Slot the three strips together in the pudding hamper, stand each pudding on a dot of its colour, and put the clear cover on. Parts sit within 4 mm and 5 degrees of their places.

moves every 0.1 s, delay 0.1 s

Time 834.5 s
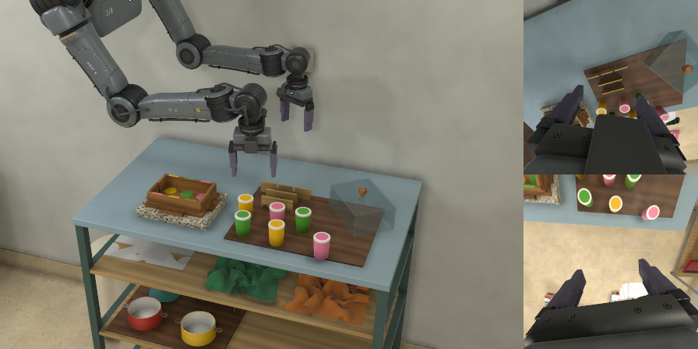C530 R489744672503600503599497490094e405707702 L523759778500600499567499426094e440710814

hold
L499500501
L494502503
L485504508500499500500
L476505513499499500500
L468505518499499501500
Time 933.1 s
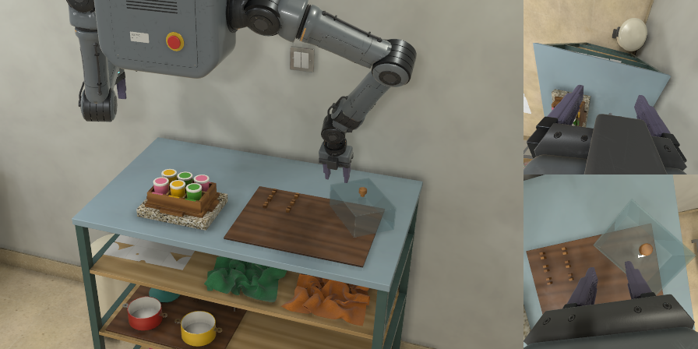C530 R557788742513594532593500462050e577666675 L370759820501600500530499596094e377720731

R540499498500508499500
R530499499500506499500
R520500500500504500500
R510500499500502500500
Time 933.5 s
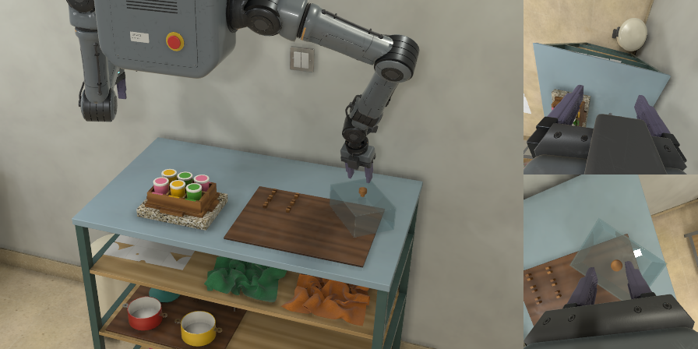C530 R573787742517594530588500452050e578663674 L370759820501600500530499596094e377720731

hold
R500500500
hold
R500502500
R501509501
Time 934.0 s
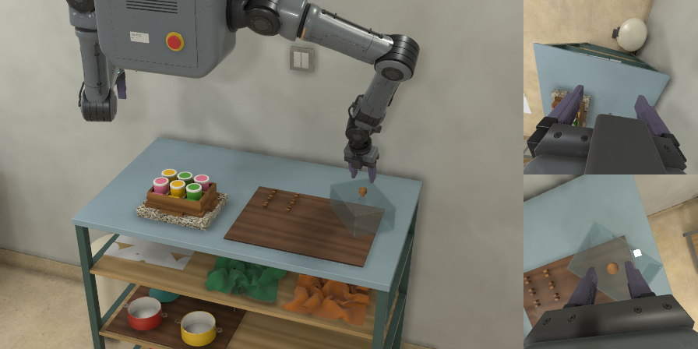C530 R574787742517594530587500451050e578663673 L370759820501600500530499595094e377720731

R501517501
R500521501
R500521501
R500518501
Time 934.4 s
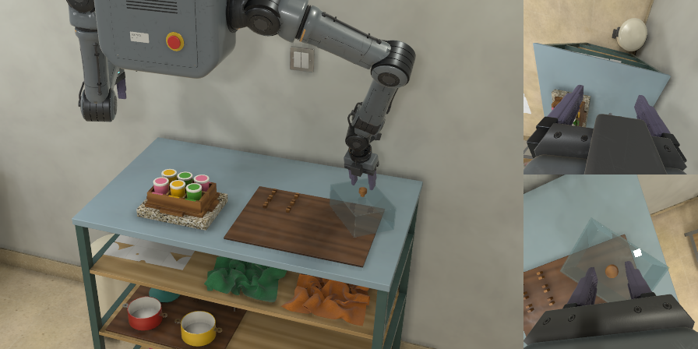C530 R575795742517594530587500451050e576668676 L370759820501600500530499596094e377720731

R500514500
R500509500
R500506500500500500464
hold
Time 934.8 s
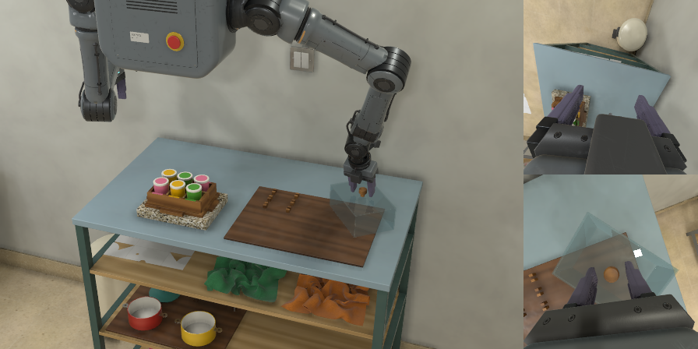C530 R575801742517594530587500451050e574672678 L370759820501600500530499595094e377720731

R500502499
hold
hold
R500500501
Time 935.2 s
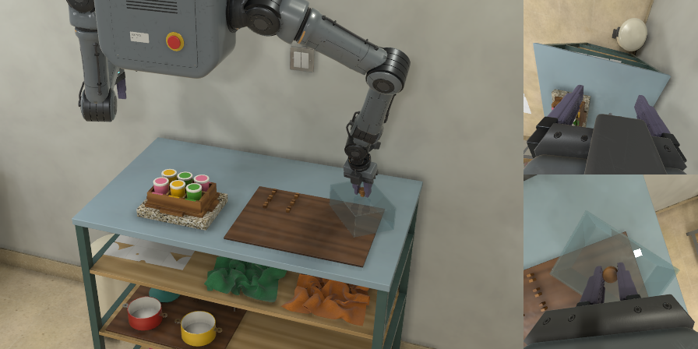C530 R575801742517594530587500451025e574673678 L370759820501600500530499596094e377720731

hold
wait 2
R498490501500499500500
R493480501500498500500
R480475503500495500500
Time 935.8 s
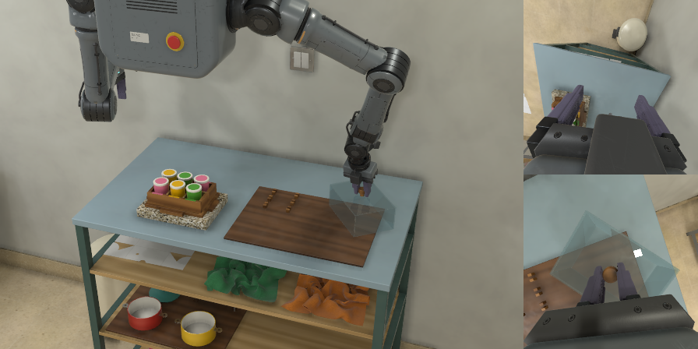C530 R574800742517594530587500451025e574672678 L370759820501600500530500596094e377720731

R465474504500493500500
R454477506500491500500
R450480506501491500500e502496503
R448482507501491500500e500501506
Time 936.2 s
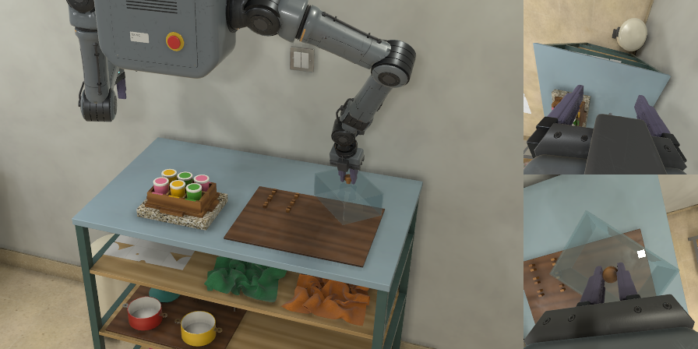C530 R560789743514594531592500460025e576667675 L370759820501600500530499596094e377720731

R448483506500490501500
R447485505500490501500
R447486506500491500500
R445487506500491500500
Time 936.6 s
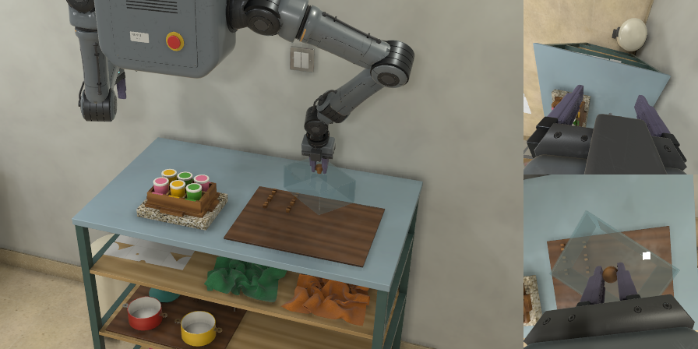C530 R537782746509594534597500474025e576669678 L370759820501600500530499596094e377720731

R446488507500491500500
R447489506500490501500
R446488507500490501500
R446489506500491500500
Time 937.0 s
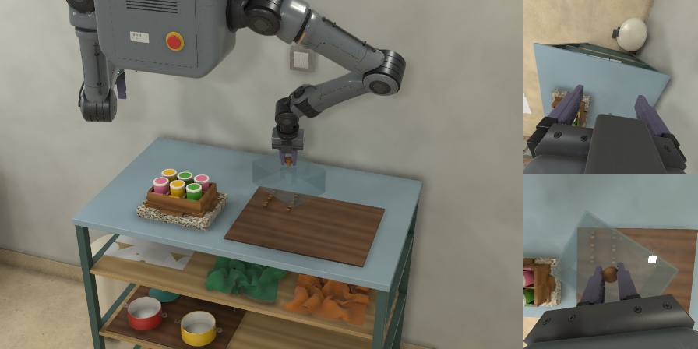C530 R513776749504594535599500489025e572677684 L370759820501600500530500596094e377720731

R446490506500491500500
R446490505500490501500
R446491506500490501500
R445492506500491500500
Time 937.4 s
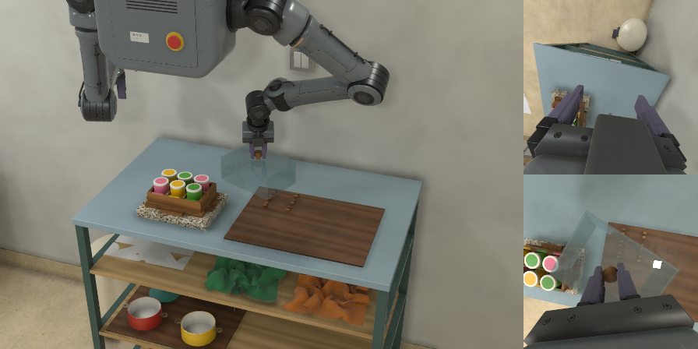C530 R489772751499594535600500504025e563689694 L370759820501600500530500596094e377720731

R445492506500491500500
R445493506500491501500
R446494506500491500500
R445495506500491500500
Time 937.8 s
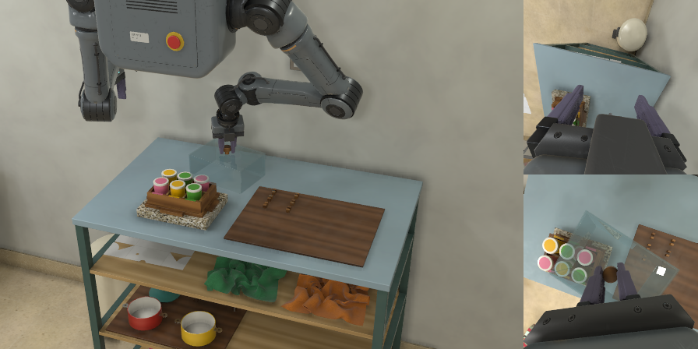C530 R464769754494594534598500518025e546703702 L370759820501600500530500596094e377720731

R445497505500491501500
R450500505501491501500
R456503505501492500500
R466508504500493500500
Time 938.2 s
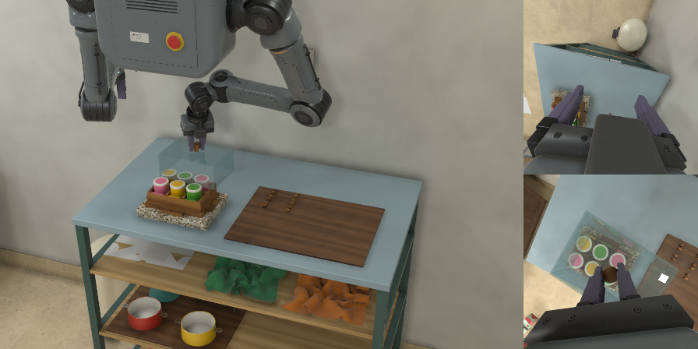C530 R440768756489594533595500532025e527710711 L370759820501600500530500596094e377720731

R475513502499495500500
R489519501500497500500
R497523500
R502520500
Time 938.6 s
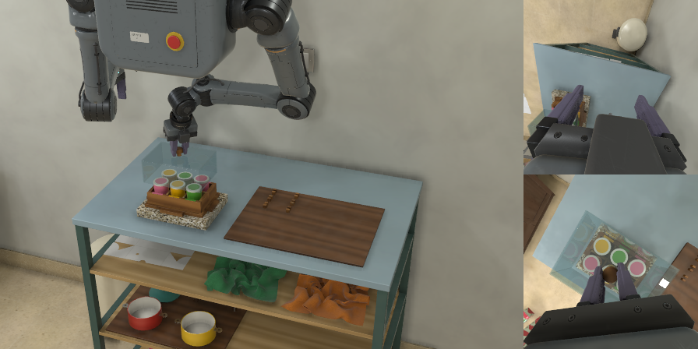C530 R429774757486594532592500539025e519709720 L370759820501600500530500595094e377720731

R501514500
R501507500
hold
hold
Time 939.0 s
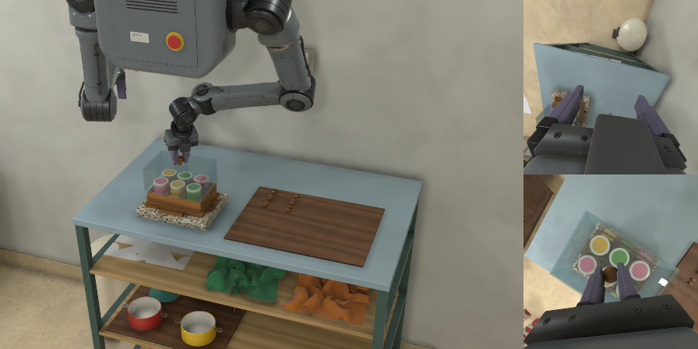C530 R429781757486594532592500539025e520706725 L370759820501600500530499595094e377720731

R500499500
hold
R500501500
R500503500
R500504501
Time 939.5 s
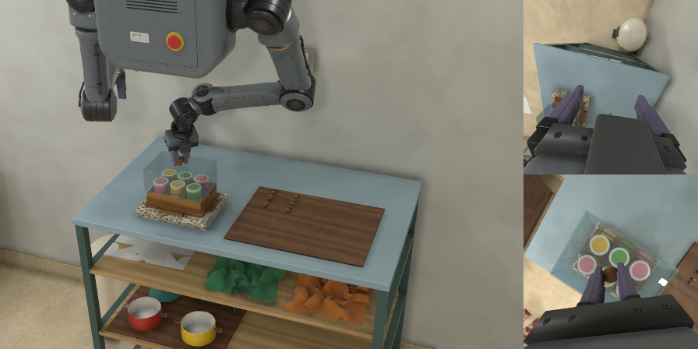C530 R429782757486594532592500539025e520706725 L370759820501600500530499596094e377720731

R501505501
R501505500
R500505499
R499504500
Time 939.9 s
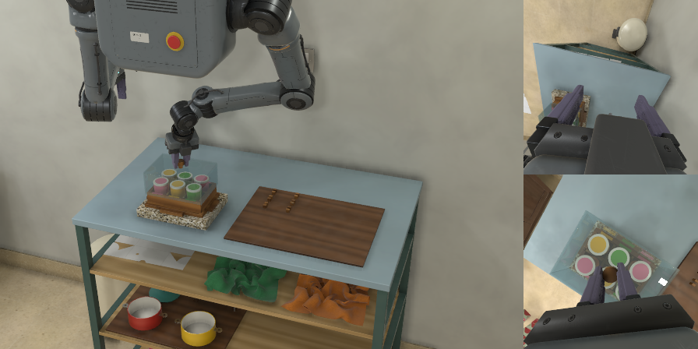C530 R429784757486594532592500539025e520706726 L370759820501600500530499595094e377720731

R500504500
R501505500
R500505500
R499505500
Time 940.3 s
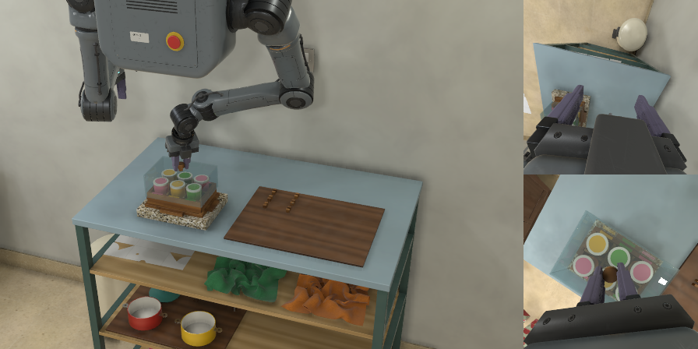C530 R430787757486594532592500539025e520706726 L370759820501600500530499596094e377720731

R500505500
R501504500e499502497
R500504500
R500505500
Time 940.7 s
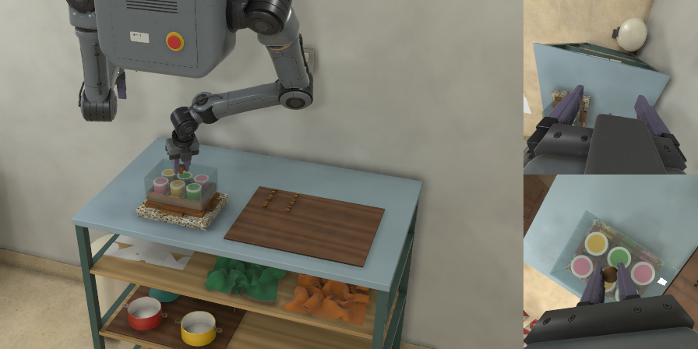C530 R430789757486594532592500539025e519706726 L370759820501600500530499595094e377720731

R500505500
R500504500
R500504500
R500505500
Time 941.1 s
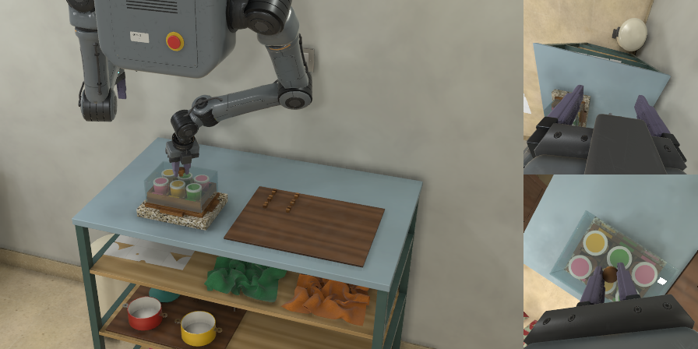C530 R429791757486594532592500539025e518706727 L370759820501600500530499596094e377720731

hold
R500499500
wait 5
R500499500500500500521
R500500500
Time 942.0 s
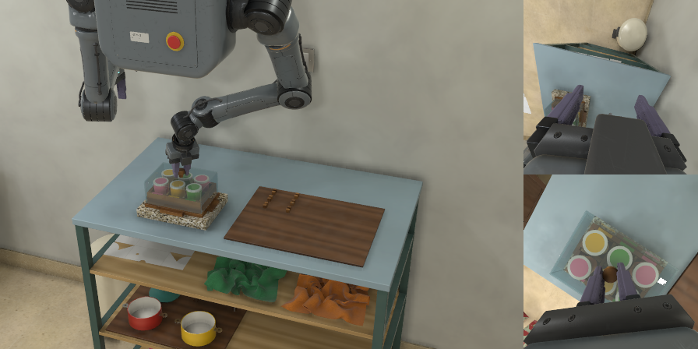C530 R429792757486594532592500539025e518706727 L370759820501600500530499596094e377720731

hold
hold
hold
hold
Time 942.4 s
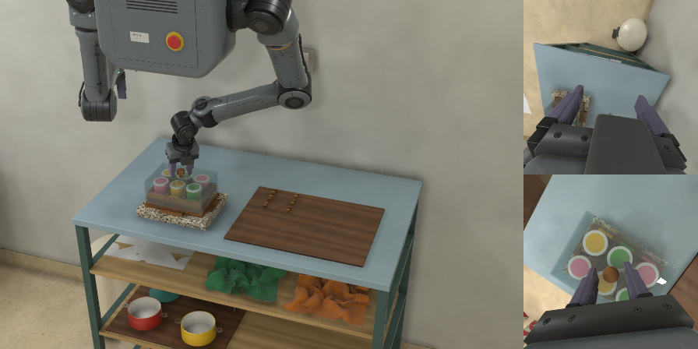C530 R429792757486594532592500539046e518706727 L370759820501600500530499596094e377719731

hold
R500493500
R500480500
R503467496
R506457491
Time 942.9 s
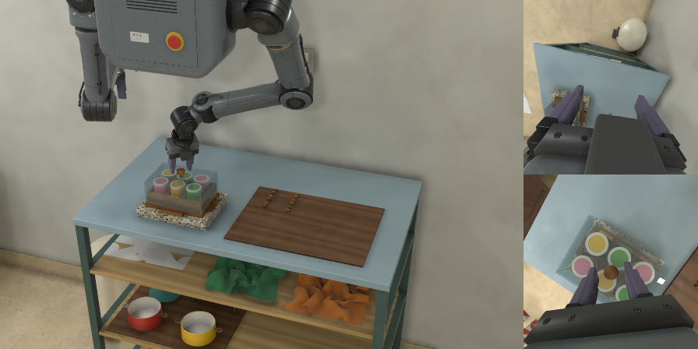C530 R430786757486594532592500539046e519706726 L370759820501600500530499596094e377720731

R512457487
R516463484
R516473484
R513482487
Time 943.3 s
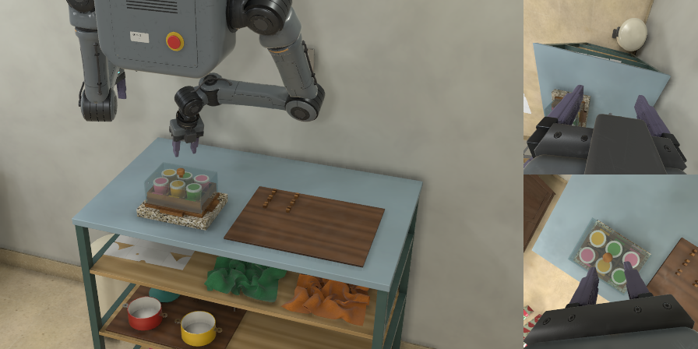C530 R435768751486594532592500539046e525709715 L370759820501600500530499595094e377720731

R508490492
hold
R500500499
R500500500
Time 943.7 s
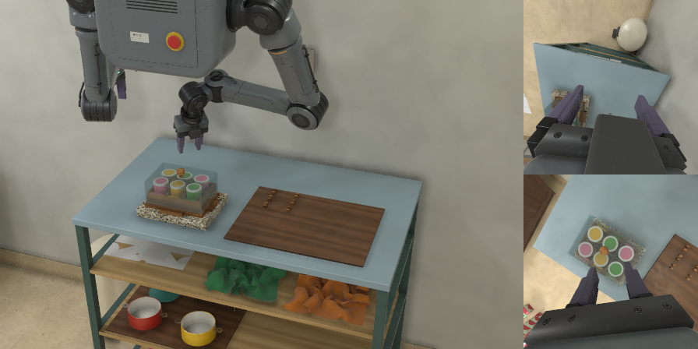C530 R438765748486594532592500539046e526712707 L370759820501600500530499596094e377720731

hold
hold
hold
hold
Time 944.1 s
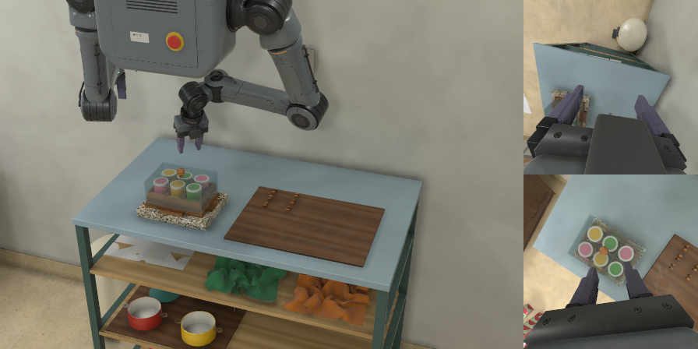C530 R438765748486594532592500539046e526712707 L370759820501600500530499596094e377720731

hold
hold
hold
hold
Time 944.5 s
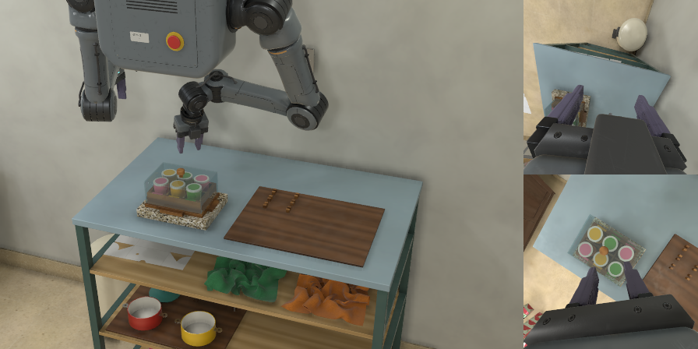C530 R438765748486594532592500539046e526712707 L370759820501600500530499596094e377720731

hold
hold
hold
hold
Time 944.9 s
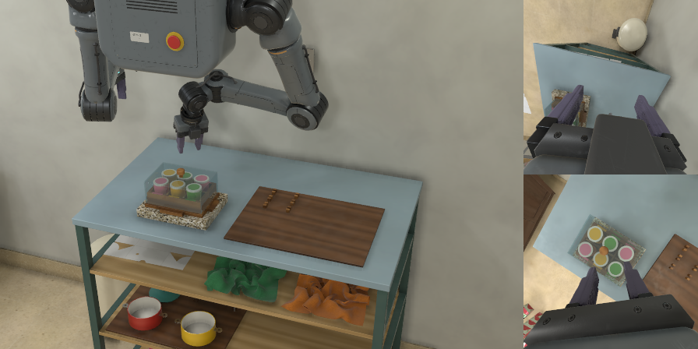C530 R438765748486594532592500539046e526712707 L370759820501600500530499596094e377720731

done
